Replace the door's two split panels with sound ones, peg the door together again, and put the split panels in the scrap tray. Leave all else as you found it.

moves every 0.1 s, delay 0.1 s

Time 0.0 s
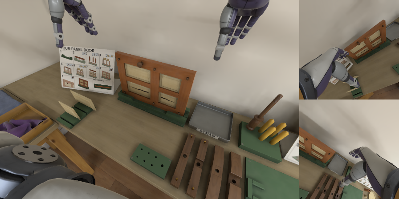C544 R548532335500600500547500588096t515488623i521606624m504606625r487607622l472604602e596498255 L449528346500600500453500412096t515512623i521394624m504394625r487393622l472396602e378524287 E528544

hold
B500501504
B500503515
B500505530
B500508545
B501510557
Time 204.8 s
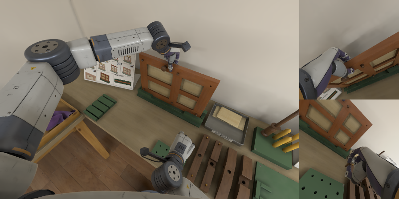C551 R535638304526589537549455574001t516534606i520557608m507545563r490542556l478542551e575632221 L529594382510600501446506416019t515469626i522435628m504435629r490460566l478461559e437548323 E504550

R508472509516500490500i504482487e510499510
R509472511516500490500e512498511
R509473511516500489500e512497512
R510473512517500489500e514496513
R510474512517500489500e515496514
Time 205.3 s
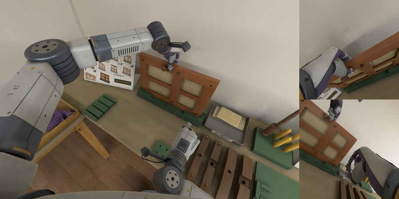C551 R540623310540569560538427557001t518534606i518557608m507545563r490543556l478542551e580631226 L529594382510600501446506416019t515469626i522435628m504435629r490460566l478461559e437548323 E504550

R511474514516500489500
R511475515516500489500
R512476516516500489500
R514478517517500489500
R515480518517500489500
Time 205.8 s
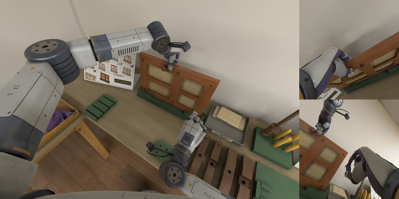C551 R545609317551540576522408533001t518534606i518557608m507545563r490543556l478542551e588628233 L529594382510599501446506416019t515469626i522435628m504435629r490460566l478461559e437548323 E504550

R516481520517500490500
R516485522516499490500
R517488523515500490500
R516493521512500492500
R513496519507500495500e511491514
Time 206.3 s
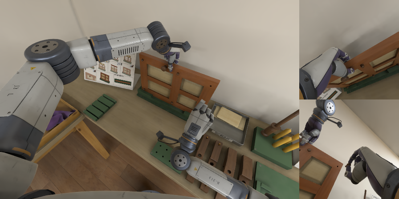C551 R554599328555507583504400506001t518534606i518557608m507545563r490543556l478542551e597623242 L529594382510600501446506416019t515469626i522435628m504435629r490460566l478461559e437548323 E504550

R510499516503500498500
R507500511
R503501505
R501500502
hold
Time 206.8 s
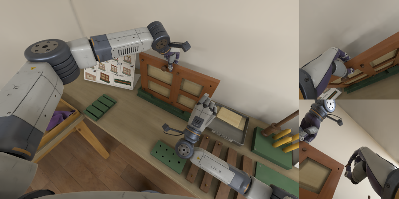C551 R558597335555499583500400499001t518534606i518557608m507545563r490543556l478542551e600621246 L529594382510600501446506416019t515469626i522435628m504435629r490460566l478461559e437548323 E504550

R500500500
hold
R501500501
R505500507501499499500
R510500514503498498500
R514501520504498497500
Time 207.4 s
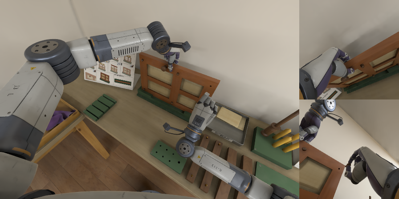C551 R560597337555498584499400498001t518534606i518557608m507545563r490543556l478542551e601620247 L529594382510599501446506416019t515469626i522435628m504435629r490460566l478461559e437548323 E504550

R516501523504497497500
R513501520
R509500515501499499500
R505500509
R503499505
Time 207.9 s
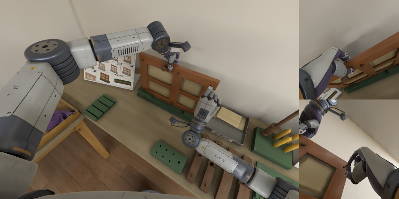C551 R566597346552492585496400493001t518534606i518557608m507545563r490543556l478542551e604617251 L529594382510600501446506416019t515469626i522435628m504435629r490460566l478461559e437548323 E504550

hold
hold
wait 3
R501501502
R502501504
R503501505501500500500
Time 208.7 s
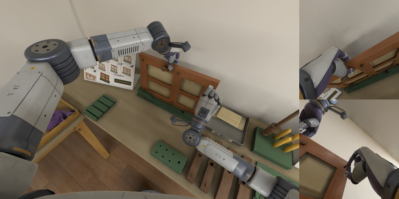C551 R566597347552492585496400493001t518534606i518557608m507545563r490543556l478542551e604617251 L529594382510599501446506416019t515469626i522435628m504435629r490460566l478461559e437548323 E504550

R503500505
R503500505
R502500504
hold
hold
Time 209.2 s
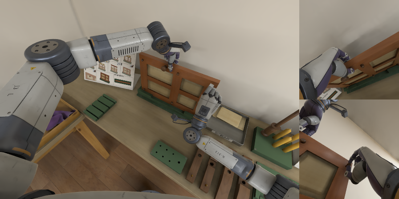C551 R568597349552491585496400492001t518534606i518557608m507545563r490543556l478542551e604616253 L529594382510600501446506416019t515469626i522435628m504435629r490460566l478461559e437548323 E504550

hold
R503500504
R505500508t501519489
R507500510
R507500510
R507500510499500500500 Lt499490497
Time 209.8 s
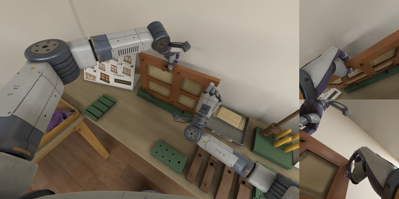C551 R569597351552491585496400492001t517534606i518557608m507545563r490543556l478542551e604616254 L529594382510599501446506416019t515467626i522433628m504434629r490460566l478461559e437548323 E504550

R507500510 Lt499486495
R508500511 Lt499483494
R509500512500500500500 Lt499482494
R509500512 Lt499480493
R508500510 Lt500479492
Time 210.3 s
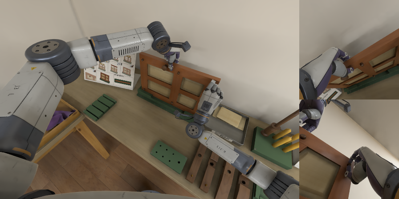C551 R572597355551491585496400493001t517535606i518558608m507545563r490543556l478542551e604615255 L529594382510599501446507416019t514464625i523430628m503431630r490460566l478461559e437548323 E504550

R507500509
hold
hold
R503500503t502510496i502490495 L499500498t499501500i499509499m500509498
R500500499t500500501i500499500 L499499498t500501500i500501500m500501500
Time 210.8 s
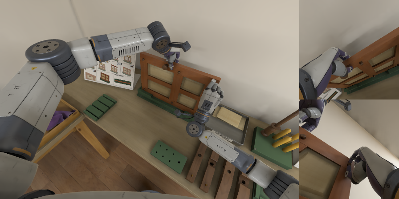C551 R572597356551492586496400493001t517535605i518558608m507545563r490543556l478542551e605615256 L529594383510599501446507416018t514460624i523427629m503427630r490460566l478461559e437548323 E504550

R498500496t500498500i500502500 L499498498t500502500i500498500m500498500
R496500493t500495501i500504500e502499499 L499495499t500502499i499495499m500495499
R494500490t499489500i499512499m500499503r500499502l500499501 L500488500t500510500i499493498m500493498
R492500487t498479505i497523503m500499506r501496503l500499503 L499480500t501526500i500488497m501487496
R490499481t498481508i497520507r500499505 L492473500t501526500i501489497m502490496e494485499
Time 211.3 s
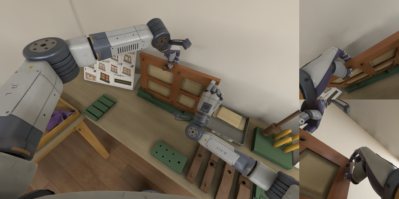C551 R570597352552492585496400493014t516526606i518566608m507544564r490542557l478541552e605615254 L529590382510600501446506416033t513469624i522421627m503421629r490460566l478461559e437547323 E504550

R489498473t497487508i498512507m499500506r500499503l501498506 L484468501t501517500i501495498m502495497e486483497
R492496464t498495505i499505505m499500506r500501505l500500503 L475467502i501500500m502500499e481483496
R496496459t499498502l500500503 L472471501i501502500e478487495
R500495463m500500503r500501503 L475477501m501501500e482490496
R501496472t502500500r500500502l501499503 L482483501m500501500
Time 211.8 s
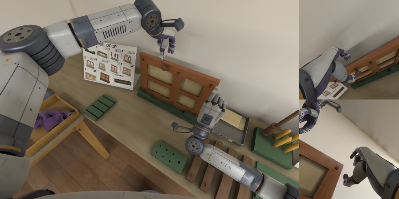C551 R567596336551492585496400493040t513509615i515585617m506543573r490541563l478540557e608616246 L519576382510599501446506416061t515491624i523415625m506414625r490460566l478461559e430539321 E504550

R501498482l501499502 L489490501
R500499491 L493495501
R499500496r500499501 L497498501
hold
R500500500
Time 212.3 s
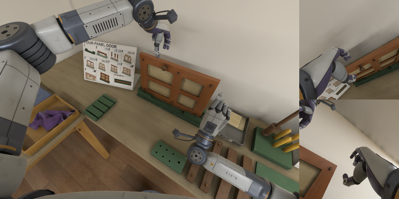C551 R567595329551492585496400493039t515510615i515585617m506543574r490541566l479539559e610614241 L514572383510600501446506416060t515491624i524415625m506415625r490460566l478461559e425537320 E504550

hold
hold
hold
hold
hold
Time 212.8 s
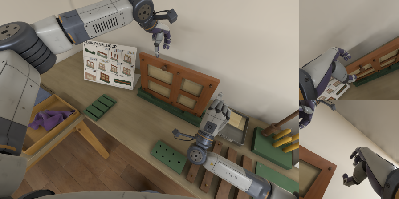C551 R567595329551492585496400493039t515510615i515585617m506543574r490540566l479539559e610614241 L514572383510600501446506416060t515491624i524415625m506415625r490460566l478461559e425537320 E504550

hold
hold
hold
hold
hold
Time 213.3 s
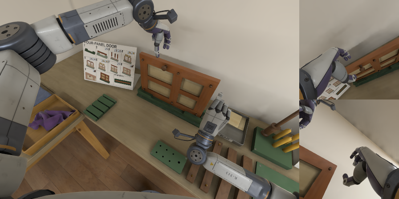C551 R567595329551491585496400493039t515510615i515585617m506543574r490540566l479539559e610614241 L514572383510600501446506416060t515491624i524415625m506415625r490460566l478461559e425537320 E504550

done
